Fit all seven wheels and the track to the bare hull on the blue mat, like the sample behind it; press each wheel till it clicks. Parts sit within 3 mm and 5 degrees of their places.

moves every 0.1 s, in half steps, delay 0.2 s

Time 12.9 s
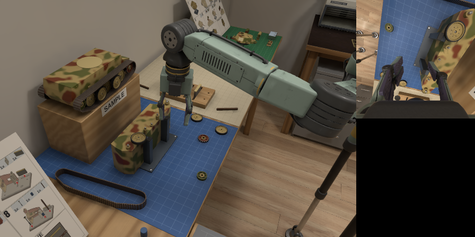C539 R511631419498600500401499515060e579580362

R587528556501512497500e514506484
R587530556502512499500e511504488
R587532556502512499500
R583534554502512496500
R582540552502512496500
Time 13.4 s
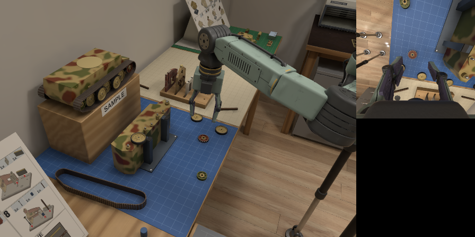C539 R532638433498600499403498524060e583581358

R571556545501512497500
R551570532500510500500e488522503
R532574520502508499500e488526503
R513558509
R503536501
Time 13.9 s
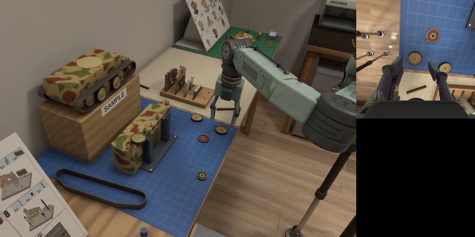C539 R548655443499600500406500534060e581586359

R500516500
hold
R500500500
hold
R496502498
R492502495
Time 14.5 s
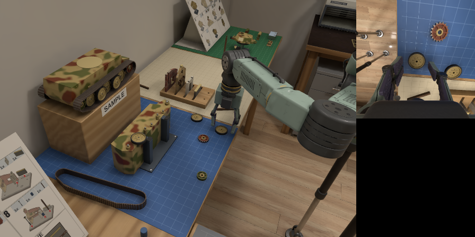C539 R548658443500600500406500534060e580589358

R492506495
R496510498
R498512501
R498510501
R500508500
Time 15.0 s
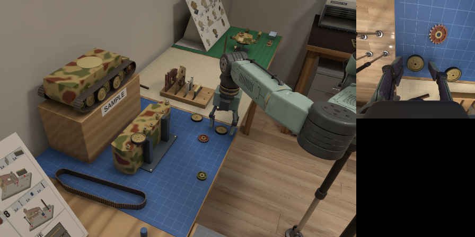C539 R547660442500600500406500534060e580590358

hold
hold
R500500500500500500460
R500500500500502500460
R500500500500502500460
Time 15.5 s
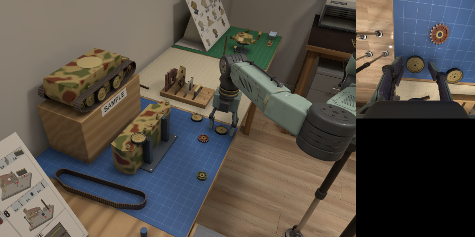C539 R547661442500600500406500534060e580591358

R500500500500500500460
R500500500500498500460
R500500500500500500490
R500500500500500500490
R500500500500500500490
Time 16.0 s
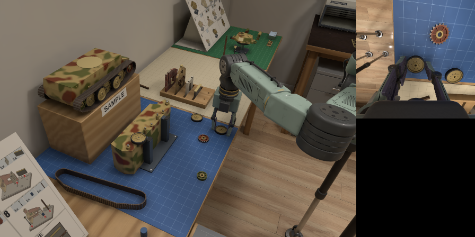C539 R547661442500600500406500534043e580591358

hold
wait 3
R492478495
R482458486
R460446471
R439444456e514476496
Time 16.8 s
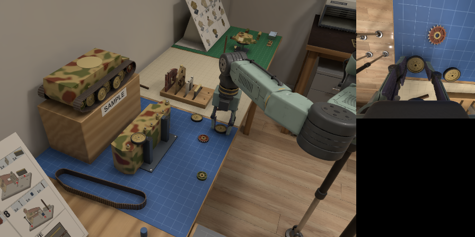C539 R545657441500600500406499534043e581589358

R426446447
R423448445
R419448442
R420450444
R417448443e489480516
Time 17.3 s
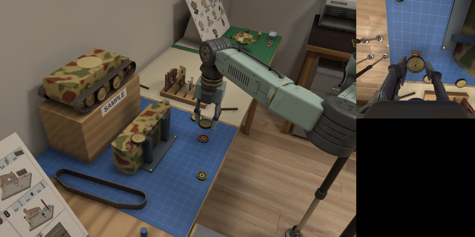C539 R526642427500600501406500534043e583586357

R417450446e483480522
R412454454e473486531
R404460464e459492544
R400474487e447492562
R405492508497502502500
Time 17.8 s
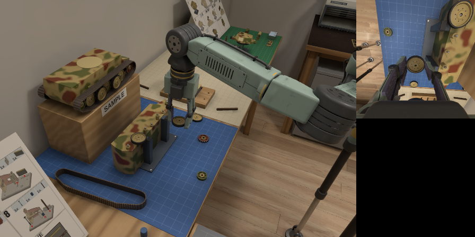C539 R502629414501600501406500534043e576582364

R429512514
R460528511
R483520506
R495508503
hold
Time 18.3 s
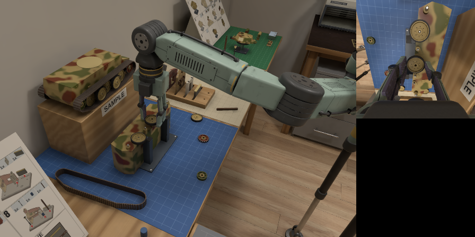C539 R486631416500600500406500535043e566584376

hold
R500504500
R503508501
R503510501
R500512500
